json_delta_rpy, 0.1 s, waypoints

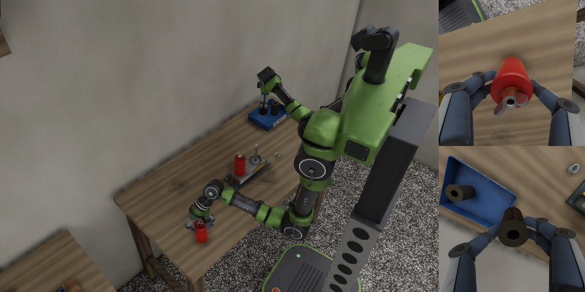R 623 -427 1015, 0 1 -100, -44 90 1, 38, tips 0 -27 145, 12 28 146, -12 28 146. L 467 357 907, 0 0 -100, 50 87 0, 49, tips 0 34 145, 12 -33 146, -12 -32 146. Base. Camera -148 1029 2304, 42 -57 -70, -81 -58 -2

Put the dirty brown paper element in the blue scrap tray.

{"right": {"position": {"x": 27.2, "y": -61.9, "z": -18.8}, "rotation": {"roll": -0.4, "pitch": -0.4, "yaw": -6.3}, "grip": 0.19, "thumb": {"thumb_x": 0.0, "thumb_y": 11.7, "thumb_z": -3.0}, "index": {"index_x": 0.0, "index_y": -9.7, "index_z": -2.1}, "middle": {"middle_x": 0.0, "middle_y": -9.9, "middle_z": -2.1}}, "left": {"position": {"x": 0.0, "y": -0.3, "z": 0.7}, "rotation": {"roll": 0.0, "pitch": 0.0, "yaw": -0.6}, "grip": 0.27, "thumb": {"thumb_x": 0.0, "thumb_y": -19.9, "thumb_z": -4.5}, "index": {"index_x": 0.0, "index_y": 17.1, "index_z": -4.0}, "middle": {"middle_x": 0.0, "middle_y": 19.2, "middle_z": -5.0}}, "base": {"forward": -0.1, "left": 0.3, "turn_left": 0.0}}
